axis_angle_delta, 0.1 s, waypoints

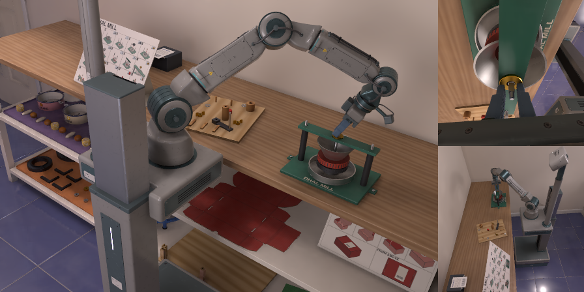R 425 -388 170, -8 46 -88, -99 -17 0, 17. Base. Camera -876 -844 929, 69 49 -53, 60 -80 4

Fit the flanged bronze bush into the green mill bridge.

position: 0.0 0.0 1.0; rotation: 0.50 0.87 -0.01 0.4
base: 0.0 0.0 0.0
